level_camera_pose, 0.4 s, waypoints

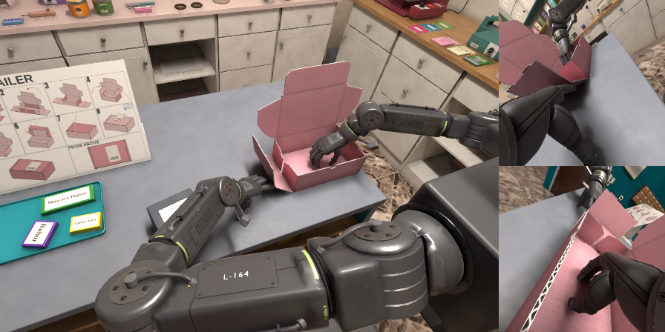R 276 671 616, 0 100 0, -98 0 -20, 33, tips 13 16 104, 17 59 105, 4 63 105, -11 62 102, -24 64 91. L 46 670 451, 10 99 10, -66 14 -74, 81, tips 12 22 98, 24 -114 88, 3 -125 88, -14 -116 87, -31 -102 73. Base. Camera 685, 4 75 66, 100 -5 0
R569668404500600500402500480033t500500500i500500500m500500500r500500500l500500500 L511667363510599510434514426081t500500500i500500500m500500500r500500500l500500500 B500500500

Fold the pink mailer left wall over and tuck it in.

R570670404500600500402500480031t499503500i501502501m499498501 L518661373523595521431532435058t501475506i495542517m500550518r504544515l508523517
